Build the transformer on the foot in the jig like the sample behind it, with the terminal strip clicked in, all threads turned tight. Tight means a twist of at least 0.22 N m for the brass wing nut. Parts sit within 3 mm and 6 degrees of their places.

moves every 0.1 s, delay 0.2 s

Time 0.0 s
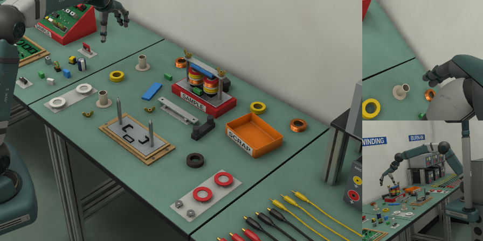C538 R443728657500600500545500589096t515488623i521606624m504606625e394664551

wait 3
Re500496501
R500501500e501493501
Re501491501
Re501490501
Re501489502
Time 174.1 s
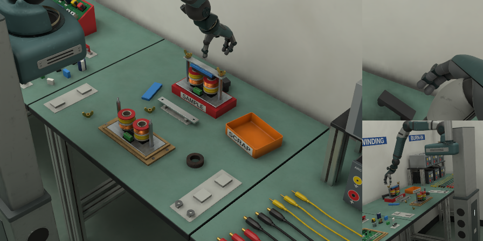C538 R528748652485598513588508547061t516509625i524585625m507585625e478620597

R511537511
R509529508
R505517504
hold
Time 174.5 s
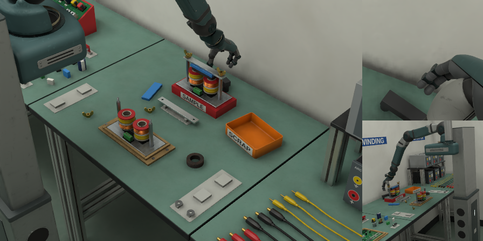C538 R532763657484598513588508547061t516509625i524585625m507585625e478640597

hold
hold
R501508500t499512500i500488500m500488500
R501516500
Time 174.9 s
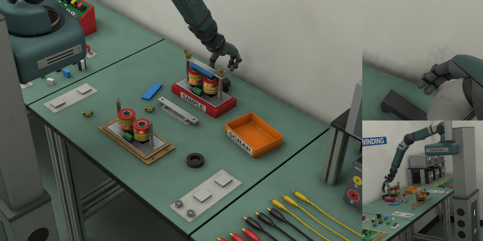C538 R533765658485598513588507547061t516509625i524585625m507585625e477642597

R500519499t500511500i500488500m500488500
R500516499t500504500m500495500
R500510499t500503500i500496500m500496500
Rt500503500
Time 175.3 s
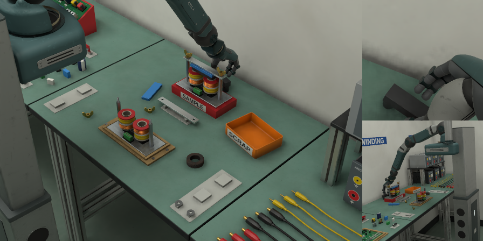C538 R533772658485598513588507547036t515520625i524572626m507572625e476651595

Rt500501500m500499500
R500500500t501506499i499496499m500497499
Rt500505500i500494500m500495500
Rt500505500
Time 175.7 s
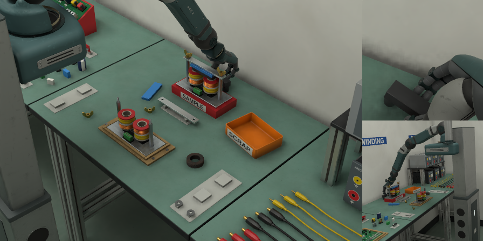C538 R533773658485598513588507547031t515523625i524569625m507570625e476652595

Rt500504500i500496500m500496500
Rt500505500i500501500m500495500
Rt500505500i500501500m500499500
Rt500508498i499494499m500496499
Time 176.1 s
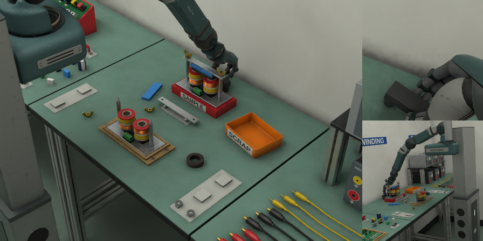C538 R533773658485598513588507547022t515528625i524565626m507565625e476652595

Rt501517494i499489497m499492496
Rt502525490i498486495m499488494
Ri498487496
Rt503525491i498487496m499488495
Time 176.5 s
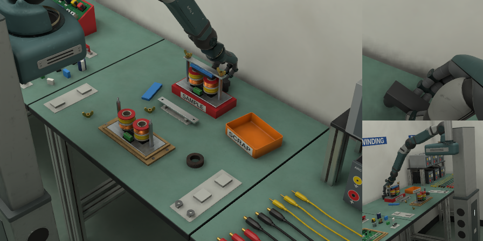C538 R533773658485598513588507547019t515530624i524563625m506564625e476652595

hold
hold
hold
R500489500
R500480500
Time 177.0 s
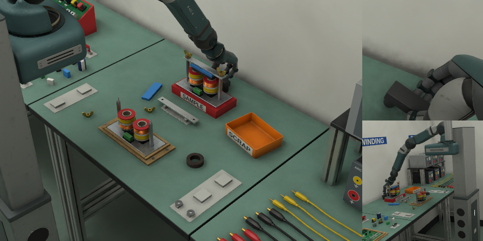C538 R533773658485598513588507547018t515530624i524563625m506563625e476652595

R497477502
R490479504500499500500
R478481510500496500500
R466484515500494500500
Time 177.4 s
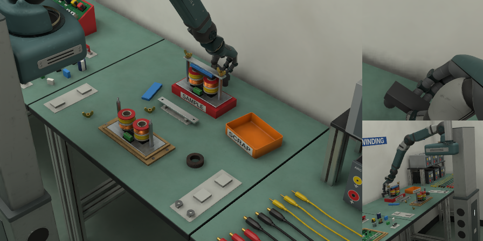C538 R531765658485598514588507547018t515530624i524563625m506563625e477641597

R457488519500492500500
R453490521499491501500
R452492521499491501500
R455495521500492500500
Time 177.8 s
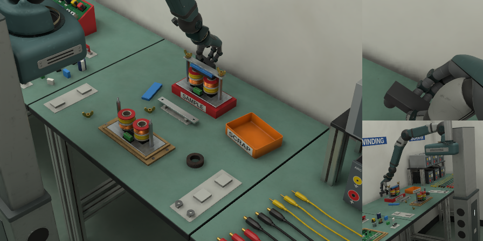C538 R514759665484598511582507557018t515530624i524563625m506563625e471632604

R462503517500493500500
R469510514500494500500
R470517513500495501500
R469520514500494500500
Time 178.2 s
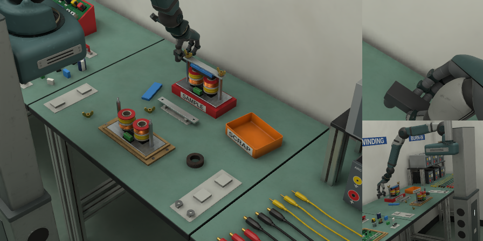C538 R498761672483598509575507565018t515530624i524563625m506563625e464631610

R472519512500495500500
R478515510500496500500
R488508506
hold
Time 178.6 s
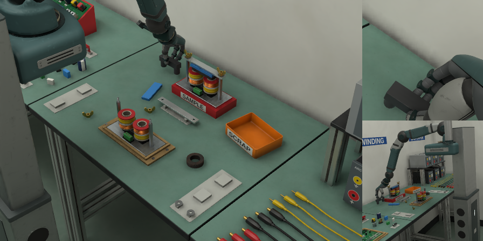C538 R486769677481598508570508571018t515530624i524563625m506563625e458638613

R499498500
hold
R500499500
R500502500501500500500
